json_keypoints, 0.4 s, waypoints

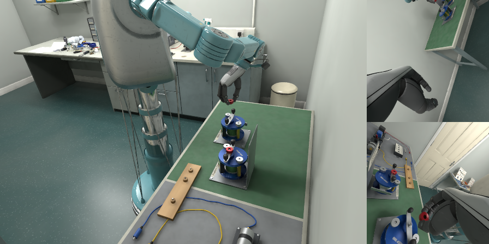R 271 -371 190, 0 0 -100, -100 -3 0, 16, tips 15 28 124, 24 60 126, 6 59 125. L 458 297 211, 31 14 -94, -42 91 0, 11, tips 16 -28 124, 16 -65 125, 6 -43 74. Base. Camera -156 -1148 656, 23 81 -53, 94 -33 -9
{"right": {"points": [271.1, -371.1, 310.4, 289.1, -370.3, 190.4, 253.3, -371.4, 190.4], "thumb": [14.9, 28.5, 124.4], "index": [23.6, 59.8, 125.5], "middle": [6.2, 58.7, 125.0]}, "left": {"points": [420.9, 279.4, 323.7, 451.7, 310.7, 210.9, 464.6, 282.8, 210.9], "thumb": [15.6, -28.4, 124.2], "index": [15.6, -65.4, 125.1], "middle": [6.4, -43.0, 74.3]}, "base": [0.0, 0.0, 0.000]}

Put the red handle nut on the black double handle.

{"right": {"points": [272.2, -369.9, 295.5, 282.6, -369.5, 175.5, 261.8, -370.1, 175.5], "thumb": [16.0, 39.7, 121.7], "index": [23.0, 52.9, 123.0], "middle": [6.1, 55.5, 123.9]}, "left": {"points": [422.0, 280.3, 323.6, 452.7, 311.6, 210.8, 465.7, 283.6, 210.8], "thumb": [15.5, -27.9, 124.2], "index": [15.3, -64.6, 125.1], "middle": [6.3, -42.9, 73.7]}, "base": [0.1, 0.1, 0.000]}
